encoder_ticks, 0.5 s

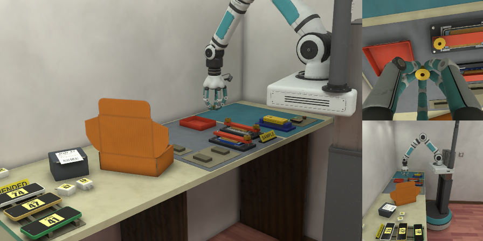R joints 12 35 111 0 34 -119, 545 -102 115, 0 0 -100, -29 96 0, 23, tips 0 -19 146, 18 -6 146, 12 16 146, -12 16 146, -19 -7 146. Torso joints 769. Base. Camera -364 1521 600, 54 -79 -28, -83 -55 -3
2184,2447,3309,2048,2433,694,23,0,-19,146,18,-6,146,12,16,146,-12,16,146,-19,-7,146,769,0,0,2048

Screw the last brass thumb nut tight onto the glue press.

2056,2360,3476,2052,2357,235,9,0,-8,140,2,1,137,2,1,136,-2,2,137,-1,-2,136,769,0,0,2048
